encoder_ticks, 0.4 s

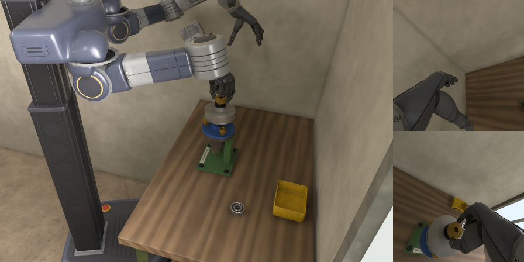R joints 9 104 -95 98 73 -104 123, 459 -37 287, 0 0 -100, 79 -62 0, 24, tips 15 18 125, 15 70 125, 7 43 74, -10 41 66, -21 39 60. L joints 37 95 -62 85 65 -91 43, 582 176 407, 0 0 -100, -100 -1 0, 96, tips 15 12 123, 21 -106 124, 4 -106 125, -13 -107 122, -28 -104 102. Torso joints 580. Base. Camera 248 -970 821, 11 81 -58, 99 -12 2
2155,3236,964,3166,2880,860,3451,24,15,18,125,15,70,125,7,43,74,-10,41,66,-21,39,60,2473,3128,1337,3017,2791,1008,2536,96,15,12,123,21,-106,124,4,-106,125,-13,-107,122,-28,-104,102,580,0,0,2048

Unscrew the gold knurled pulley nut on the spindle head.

2231,3248,973,3248,2830,977,3292,6,16,32,122,16,60,123,7,43,71,-10,41,63,-21,39,57,2472,3128,1336,3018,2791,1008,2537,96,15,12,123,21,-106,124,4,-106,125,-13,-107,122,-28,-104,102,581,0,0,2048
